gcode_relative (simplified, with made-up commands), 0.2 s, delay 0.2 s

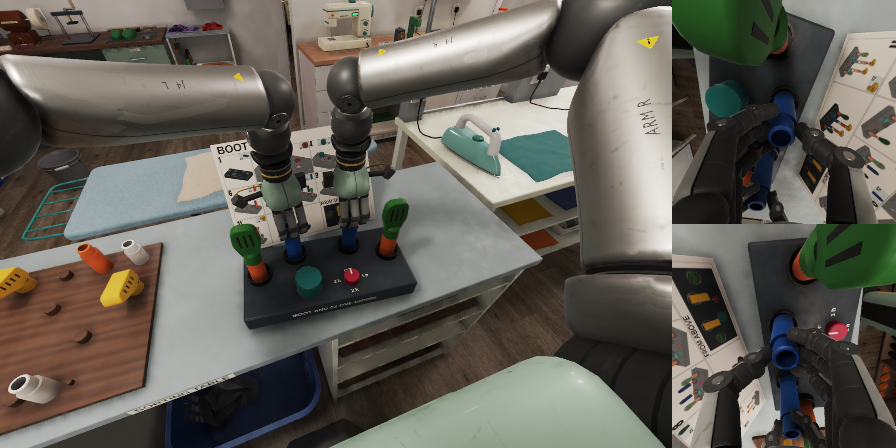R 545 -206 1025, -4 0 -100, -99 10 4, 27, tips 0 -21 145, 23 13 145, 0 23 147, -23 13 145. L 559 -62 1025, -2 -2 -100, 99 11 -3, 26, tips 0 21 145, 23 -14 145, 0 -23 146, -23 -14 145. Base. Camera 130 -28 1478, 65 -23 -73, -33 -94 0

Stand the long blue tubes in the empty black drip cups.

T1 G91 G1 X0.4 Y-0.4 Z3.0 A0.0 B0.0 C0.0 S39.1
T1 M100 (thumb) 0.0 -7.4 0.0
T1 M100 (index) 0.0 7.6 1.0
T1 M100 (middle) 0.0 6.6 -0.2
T1 M100 (ring) 0.0 8.7 0.8
T2 G91 G1 X-0.3 Y0.2 Z3.6 A0.0 B0.0 C0.0 S38.6
T2 M100 (thumb) 0.0 6.6 0.0
T2 M100 (index) 0.0 -8.4 0.0
T2 M100 (middle) 0.0 -6.6 -0.2
T2 M100 (ring) 0.0 -8.8 0.0
